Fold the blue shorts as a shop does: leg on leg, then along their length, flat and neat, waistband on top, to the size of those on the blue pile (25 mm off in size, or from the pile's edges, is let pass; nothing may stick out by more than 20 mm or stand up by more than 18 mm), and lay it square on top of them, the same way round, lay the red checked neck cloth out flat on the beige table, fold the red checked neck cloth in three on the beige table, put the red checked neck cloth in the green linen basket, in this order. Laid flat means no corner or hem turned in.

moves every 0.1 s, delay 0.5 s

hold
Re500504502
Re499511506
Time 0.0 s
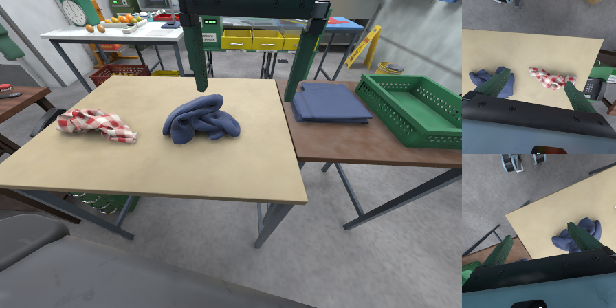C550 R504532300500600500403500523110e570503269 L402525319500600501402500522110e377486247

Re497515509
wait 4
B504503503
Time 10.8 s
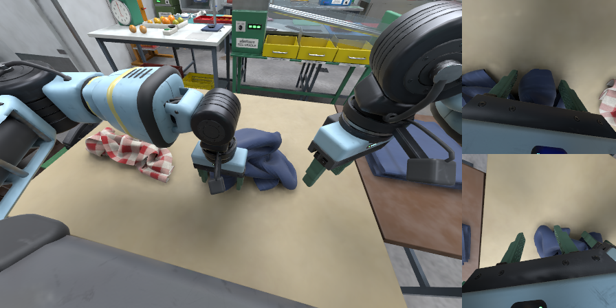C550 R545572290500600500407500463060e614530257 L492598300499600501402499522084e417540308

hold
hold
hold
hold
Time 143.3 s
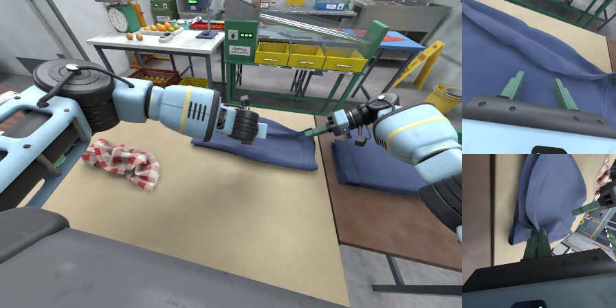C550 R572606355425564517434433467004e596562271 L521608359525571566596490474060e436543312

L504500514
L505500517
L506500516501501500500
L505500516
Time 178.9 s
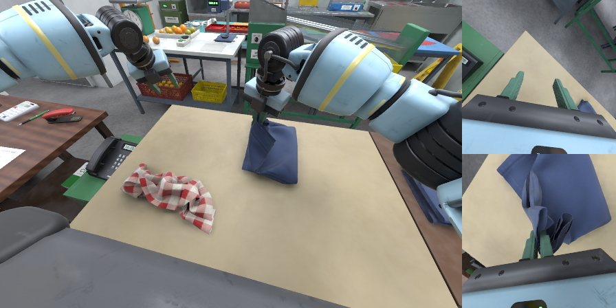C550 R519587346492599511580513442007e571542282 L441574386511587548594475523060e390529297

R488522503500489498500
R489523503500488498500
R491521502500489498500
R493513501500493499500
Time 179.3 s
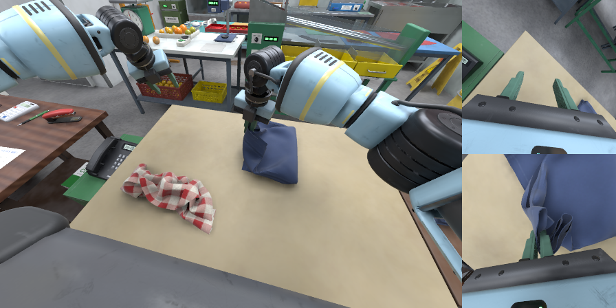C550 R514597348494599509588510454007e565547283 L441574386511587548594475523060e390529297

R497505500
hold
hold
R497502501500499501500
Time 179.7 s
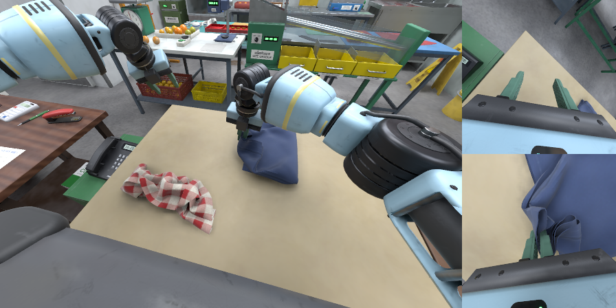C550 R509606349496600508595506469007e557551283 L441574386511587548594475523060e390529297

R493505502501497502500
R490507502502497503500
R490506502503497503500
R494504501
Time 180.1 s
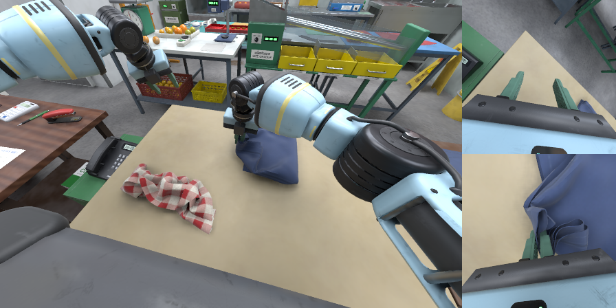C550 R508609349496600508596506473007e556551283 L441574386511587548594475522060e390529297

hold
hold
hold
R494500502501500502540
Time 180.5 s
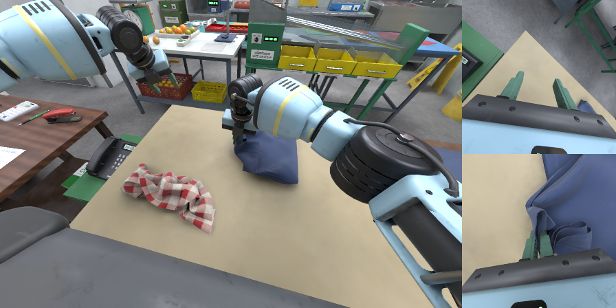C550 R505611350493599510597509476007e555553283 L441574386511587548594475522060e390529297

R489499503502500504540
R487499503503500504540
R489499503503500504540
R489499503503500504533
R489499503503500505500
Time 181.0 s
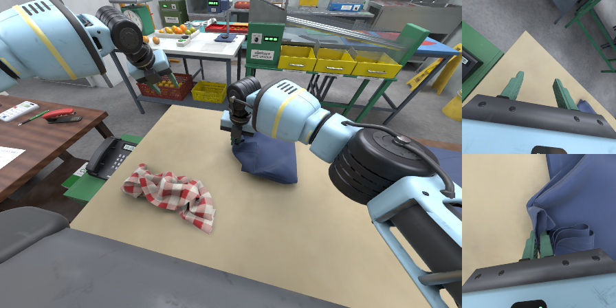C550 R504611350492599511597511477007e554553283 L441574386511587548594475522060e390529297

R488499503503500504500
R489499503502500504500
hold
R498500501501500501500
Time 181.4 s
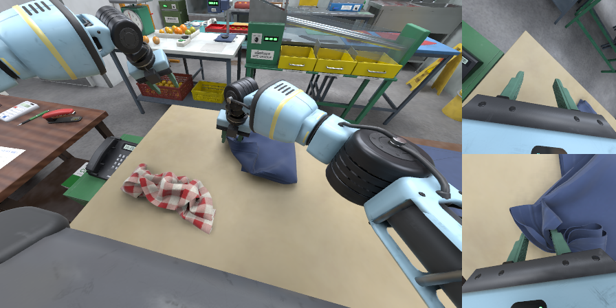C550 R499611352486598515596517478059e554554283 L441574386511587548594475523060e390529297

hold
hold
R499498499
R496488499502500503500
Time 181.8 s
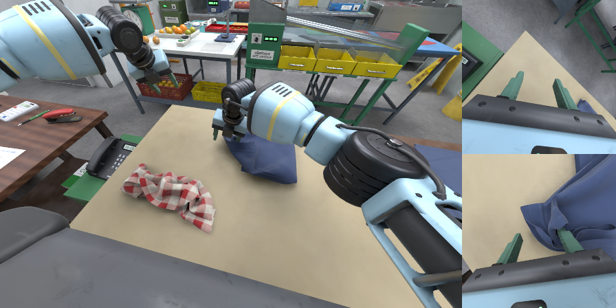C550 R494610353480596518595524479070e553555283 L441574386511587548594475523060e390529297

R493478499504500504500
R496473498503500503500
R500474496
R508476494500501499500
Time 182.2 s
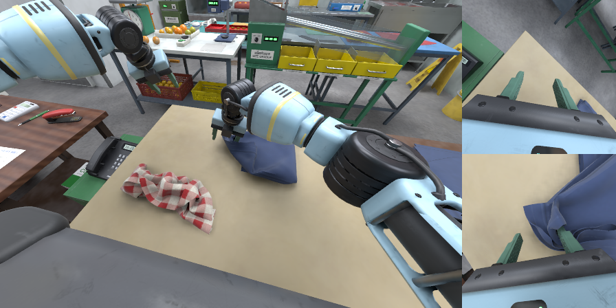C550 R494610353480596519595524479070e553555283 L441574386511587548594475522060e390529297

R513477492500501498500
R519478490500500498500
R522480489500500498500
R515488493
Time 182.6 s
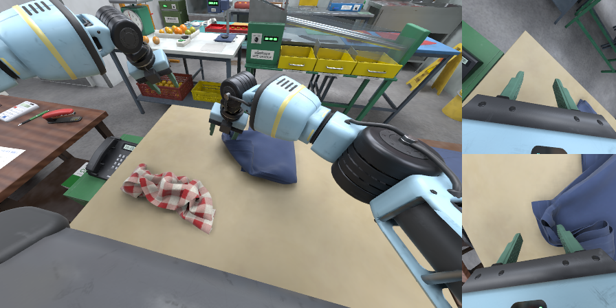C550 R492601352476594523594529480070e558551283 L441574386511587549594475522060e390529297

R505495497
hold
hold
hold
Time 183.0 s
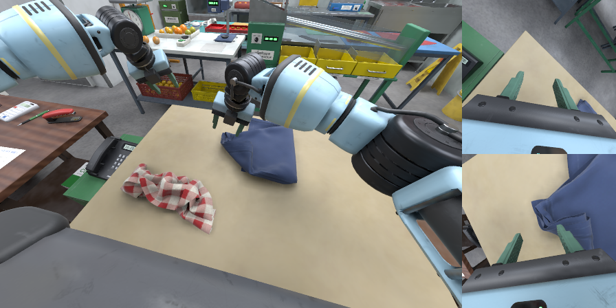C550 R498591348479595523594526480070e567546283 L441574386511587548594475522060e390529297

hold
R513501501498497501460
R526502502496495503460
R532504502495494504460
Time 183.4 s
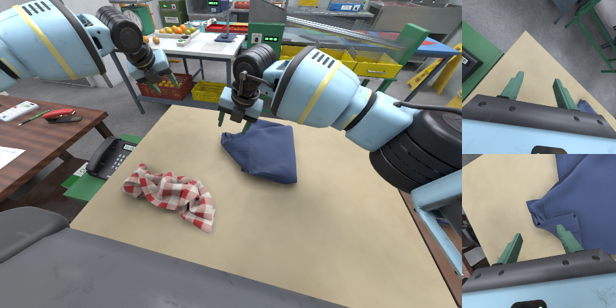C550 R501589347479595523594526479070e568545282 L441574386511587548594475523060e390529297

R528506501495494504462
R525508501495494503500
R523509501495493503500
R520509501495493503500
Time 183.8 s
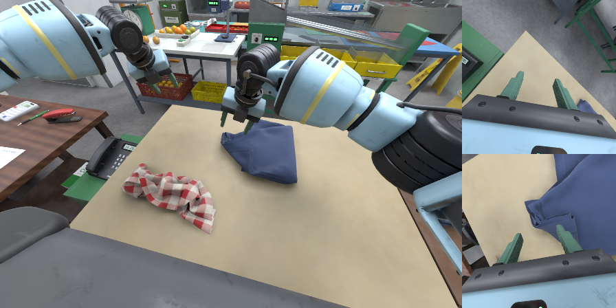C550 R506590347477595520595527482054e572546282 L441574386511587548594475522060e390529297

R518510501496494503500
R515512501496495503500
R514514501497497502500
R512518501
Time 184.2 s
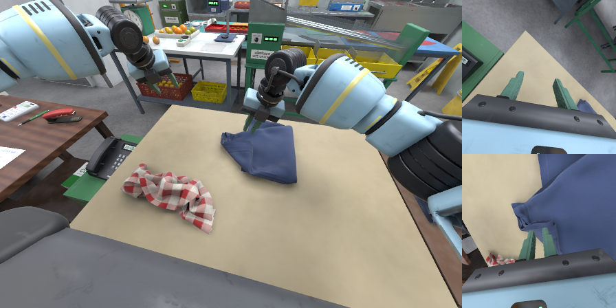C550 R517593348470595510595531489016e578549280 L441574386511587548594475522060e390529297

R511521502
R509525502500500500500
R506526501
R503517501
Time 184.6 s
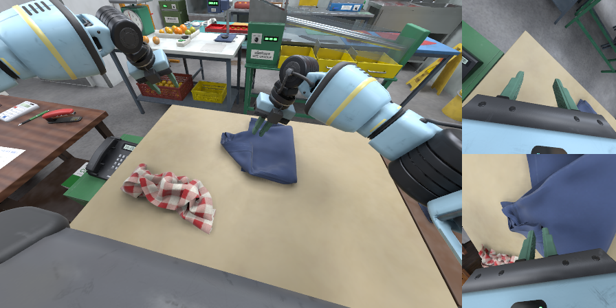C550 R524598348466594502594534494016e580553280 L441574386511587548594475522060e390529297

hold
R500500500
hold
R499500499
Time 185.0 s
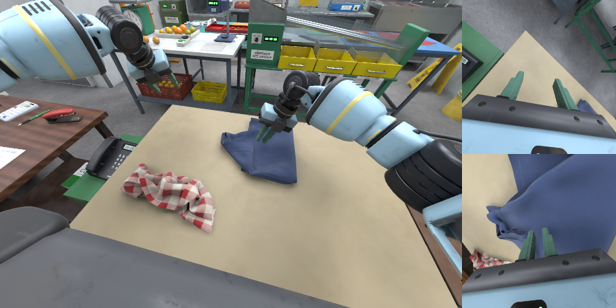C550 R528608348466594502594534494016e581558279 L441574386511587548594475523060e390529297

R493500497
R487500494
R484500492
R484500491
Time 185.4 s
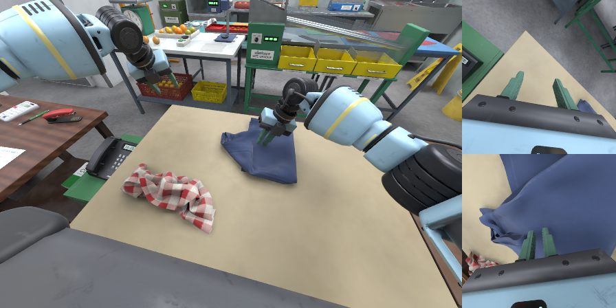C550 R528610348466594502594534494016e581558278 L441574386511587549594475522060e390529297

R484500491
R485500491
R485500491
R485500491
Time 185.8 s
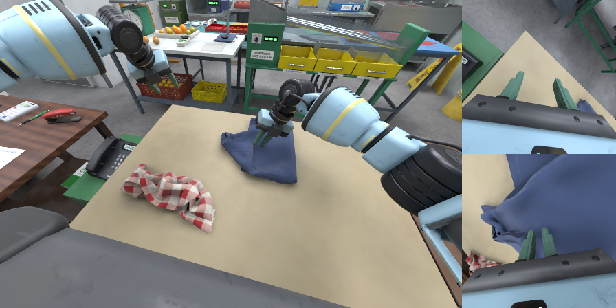C550 R524610346466594502594534494016e581559279 L441574386511587548594475523060e390529297

R485500491
R485500490
R485500490
R485500490
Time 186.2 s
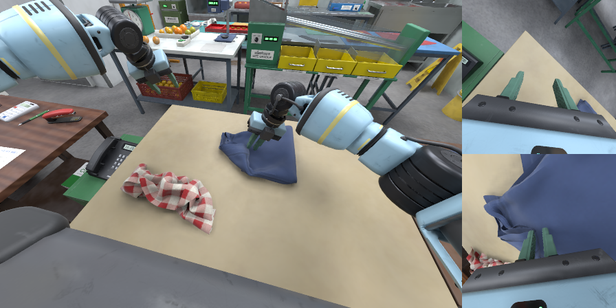C550 R517610343466594502594534494016e580560279 L441574386511587548594475522060e390529297

R485500490
R485499490
R485499491
R484500491
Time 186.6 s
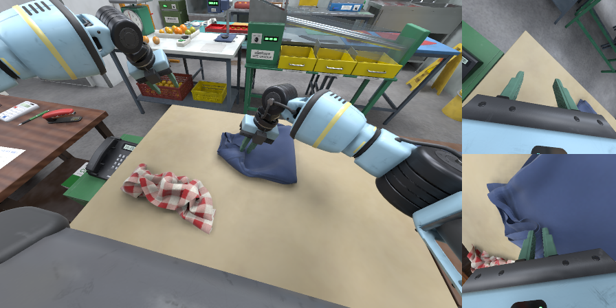C550 R511609339466594502594534494016e579560279 L441574386511587548594475522060e390529297

R484500491
R485500491
R485500492
R484500491
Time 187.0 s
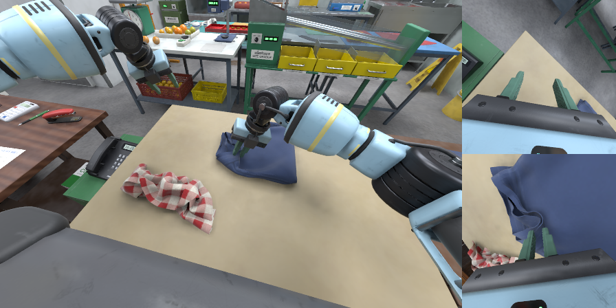C550 R504609335466594502594534494016e577560279 L441574386511587548594475523060e390529297

R484501491
R485501492
R485500492
R484500492
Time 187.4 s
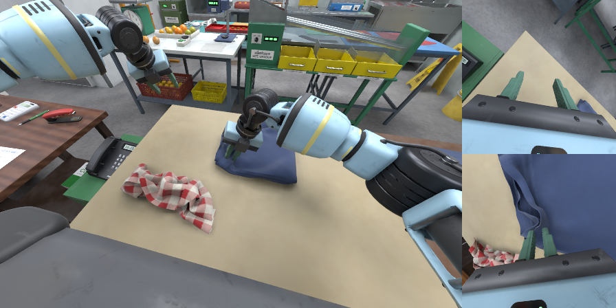C550 R497609331466594502594534494016e574561280 L441574386511587548594475523060e390529297

R484501491
R484501491
R485502492
R486502492
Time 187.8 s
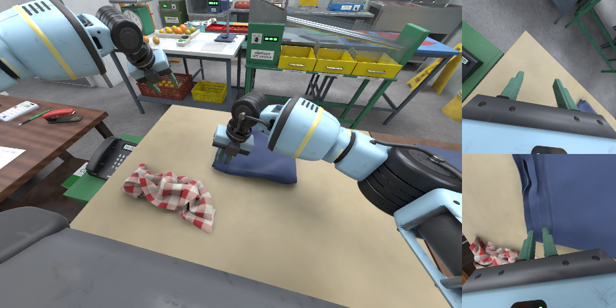C550 R491609327466594502594534494016e571561280 L441574386511587548594475523060e390529297

R491502495
R497501498
R500500500
hold
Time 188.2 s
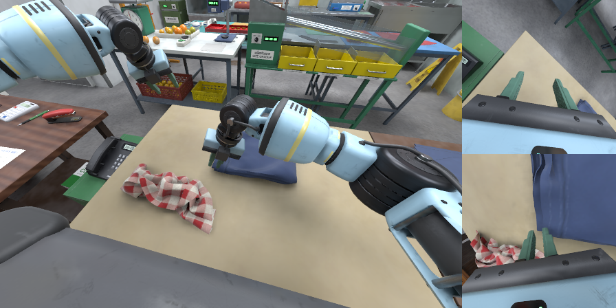C550 R484610324466594502594534494016e567561281 L441574386511587548594475523060e390529297

hold
R500500500
R500500500500500500540
R500487500500500500540
R500469500500500500540
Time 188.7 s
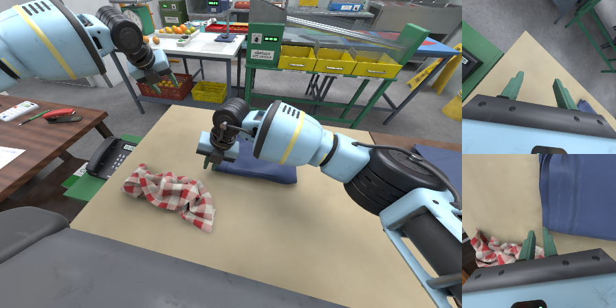C550 R482610322466594502594534494016e566562281 L441574386511587548594475522060e390529297

R502463500500500499536
R506470499500501498500
R515477499500502498500
R525480500500502498500
R536482499500502498500
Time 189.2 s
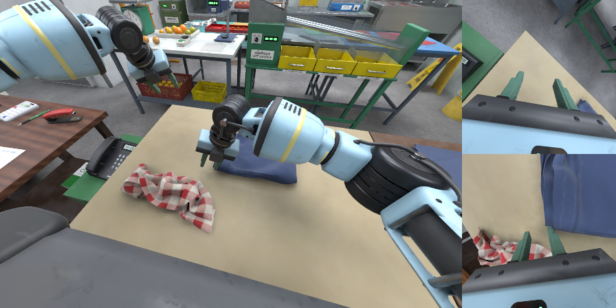C550 R481604322466594502594534494048e566558282 L441574386511587548594475523060e390529297

R542483499499502498500
R548485499499503497500
R551488498
R551491498500502498500
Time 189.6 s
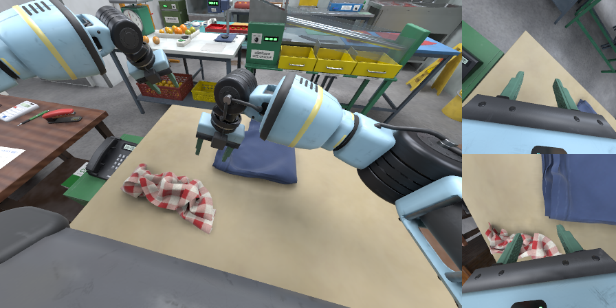C550 R488593322468595503595532492070e570552282 L441574386511587548594475522060e390529297

R550493498500502497500
R547496498499502497500
R544498498499502498500
R542500498500502499500e528497483
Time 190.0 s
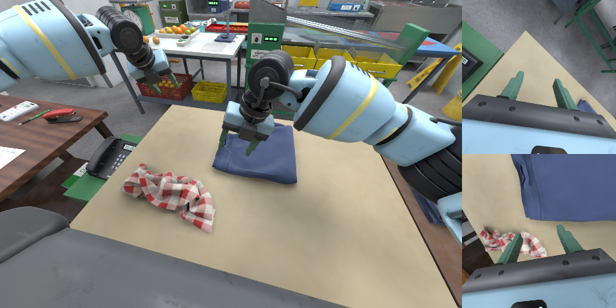C550 R508586321472596504595529489070e586549278 L441574386511587548594475522060e390529297

R541500498500502499500
R541500498500502498500
R541501497499502498500
R541500497499502499500
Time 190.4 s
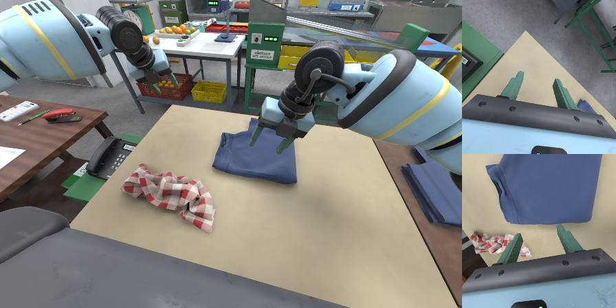C550 R528584320475597504596526485070e600548271 L441574386511587548594475522060e390529297

R541500497500502499500
R542500497500502499500
R542500496499502498500
R542500496499502498500
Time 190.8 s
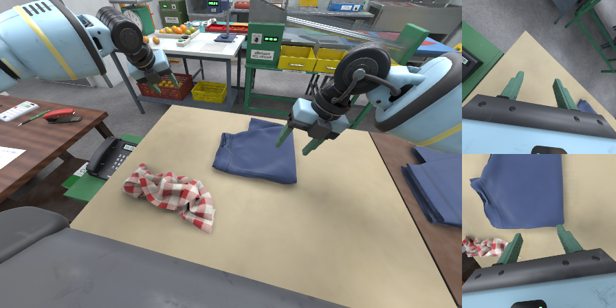C550 R546585319477597505596524483070e611548263 L441574386511587548594475522060e390529297

R541500497500502499500
R530500498500502499500
R513500499
hold
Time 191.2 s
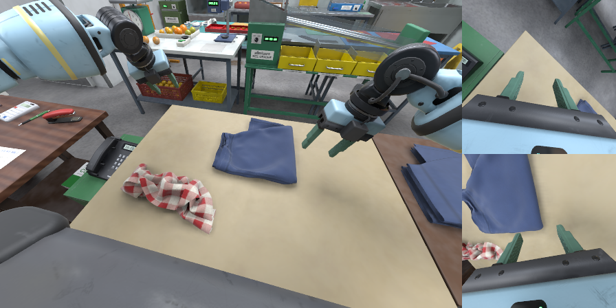C550 R564584318479598505595522480070e620548255 L441574386511587548594475522060e390529297

hold
R500500500 L510505495496494499460
L520510489492488497460
L526514487491486497460
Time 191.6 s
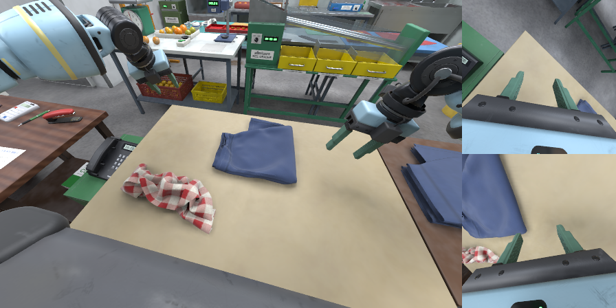C550 R576585316480598505595521477070e624548249 L441574386511587549594475522060e390529297

L525514487491486497471
L526514486491486497500
L527513485491485497500
L528513484491485497500e521500509
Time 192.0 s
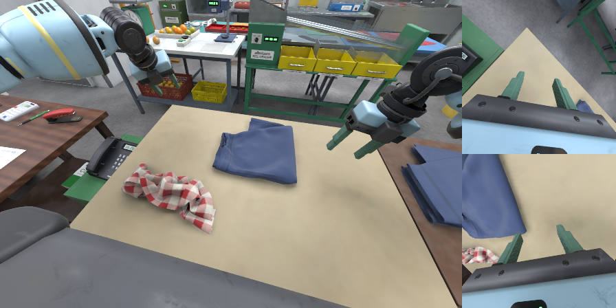C550 R576585316480598505595520477070e624548249 L445576384509589544591475532043e393529299

L528514483491486497500e521499508
Re501497499 L529515483490486497500e522501508
L529515483491486497500
L529514483492486497500
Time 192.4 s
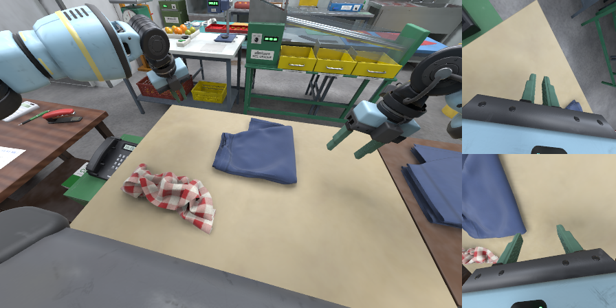C550 R576585316480598505595520477070e624548249 L456582378505594533581477554014e401530303

L530516482492485498500
R500500500 L531515482493484499500
L531515481494484500500e526504507
L532516479494484500500e528503506
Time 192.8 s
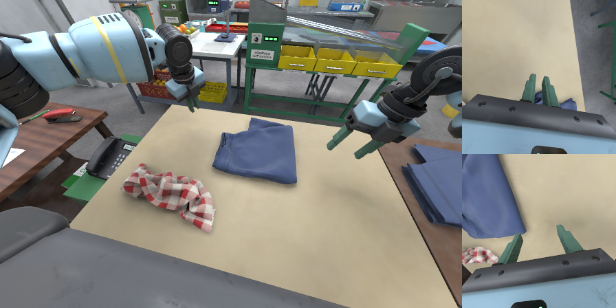C550 R576584316480598505595520477070e624547249 L468588370503598521567482572014e410530307

L533517479493484500500e528505504
L534517479493484500500
L532515479494485500500
L520510486497491500500
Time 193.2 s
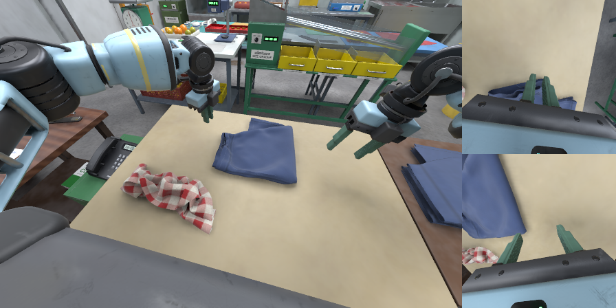C550 R576584316480598505595520477070e624547249 L481594363502599511548490587014e421533310

hold
hold
hold
L501506498
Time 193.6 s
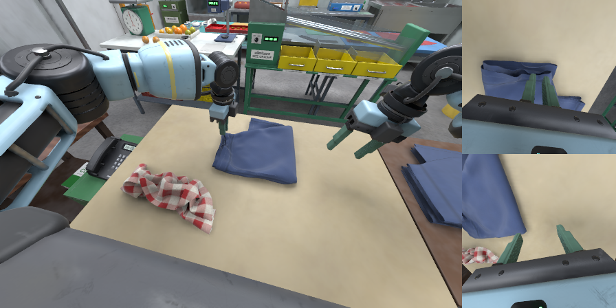C550 R576584316480598505595520477070e624547249 L496602353500600501526499597014e432536311

L501511496
L500513496
L499512498500500499500
L497511499
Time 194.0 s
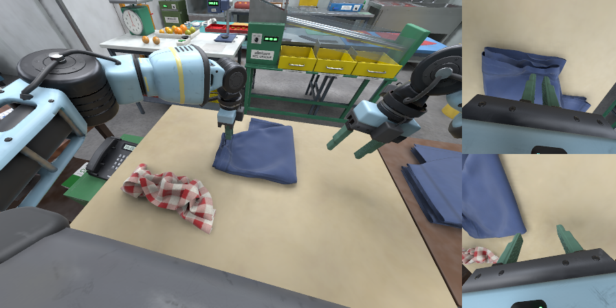C550 R576584316480598505595520477070e624547249 L497602352500600500523500597014e434537311

L495510499
L491510500
L489509502
L493505502
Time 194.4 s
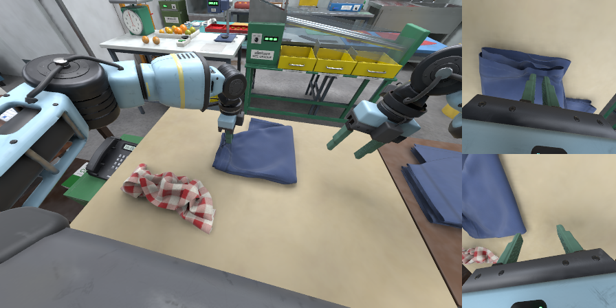C550 R576584316480598505595520477070e624547249 L497607351500600500524500597014e433539311

hold
L500500500
hold
hold
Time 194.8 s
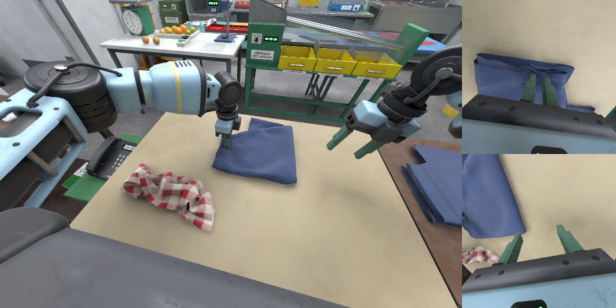C550 R576584316480598505595520477070e624547249 L494611351501600500524500597014e430541311

L499503500e501497500
L499505500
L499506500500500501500
L498507500
L500500500500500500500
hold
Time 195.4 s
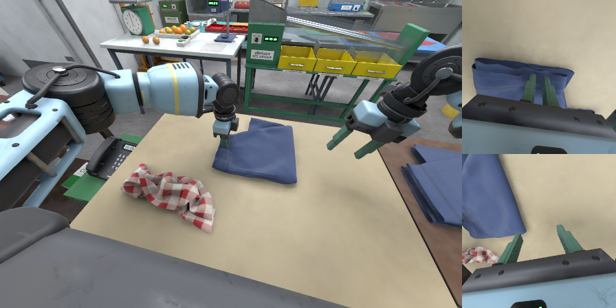C550 R576584316480598505595520477070e624547249 L494612351501600500524500597014e430541311

hold
hold
hold
hold
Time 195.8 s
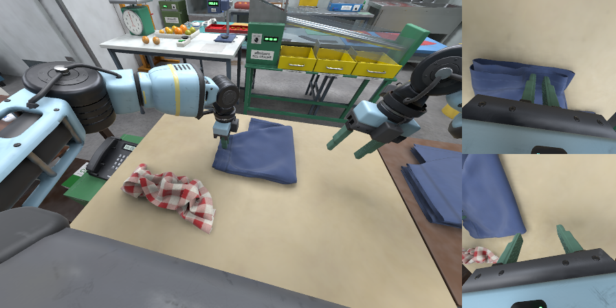C550 R576584316480598505595520477070e624547249 L493613351500600500524499597014e430541312

L499501500
L499503500499500501500
L499506500
L499507500
L499508500500500500500
L499509500
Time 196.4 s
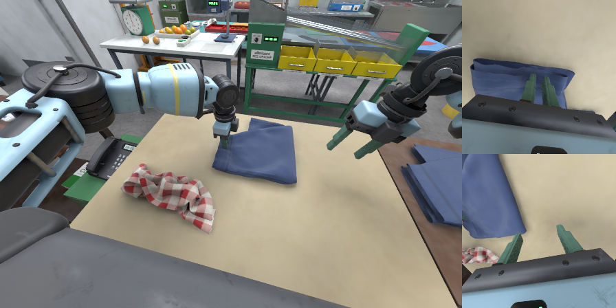C550 R576584316480598505595520477070e624547249 L493613351501600500524500597014e430541311

L499509500
L499510500
hold
hold
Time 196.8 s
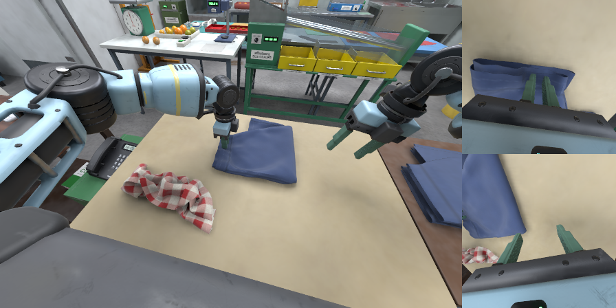C550 R576584317480598505595520477070e624547249 L494613351500600500523500597014e430542312

L499511500
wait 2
L498498500
L496487500
L498480501500500501500
L501479501
L510482501
L515486504
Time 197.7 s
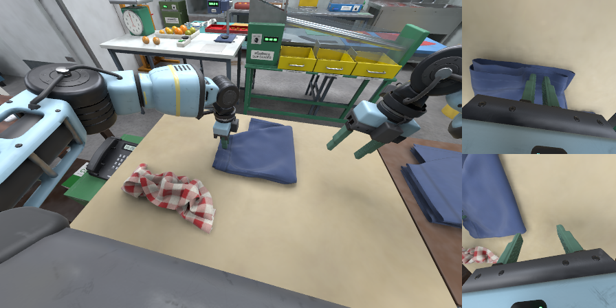C550 R576584316480598505595520477070e624547249 L493612351500600500524500597014e430541312

L512492503
L505498501
hold
hold
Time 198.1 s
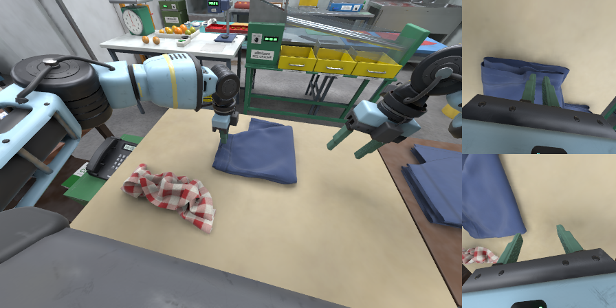C550 R576584316480598505595520477070e624547249 L494605352499600500524500597014e431538311

B500500499
B500499491
B500497476
B500495460
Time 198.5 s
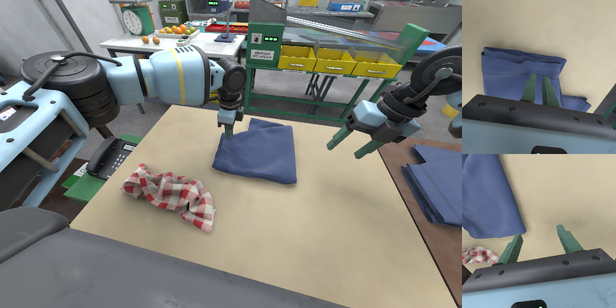C550 R576584316480598505595520477070e624547249 L497603352499600500524500597014e434537311

B500494446
B500493436
B500492431
B500492431
B500493437
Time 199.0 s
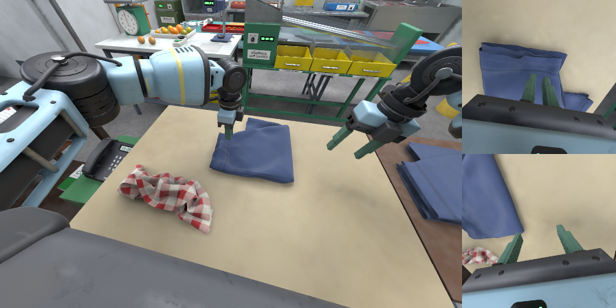C550 R576584316481598505595520477070e626547246 L497603352500600500524500597014e437537312

B500494445
B500495458
B500497475
B500499491
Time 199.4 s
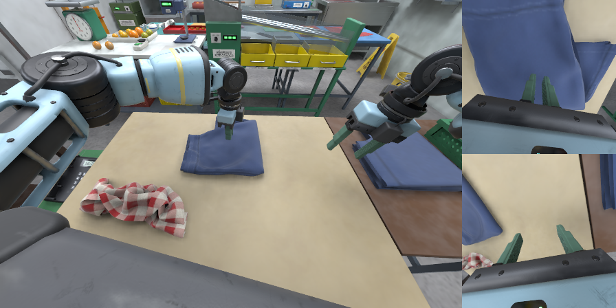C550 R576584316480598505595520477070e626547245 L497603352499600500524500597014e437537313

hold
hold
hold
hold
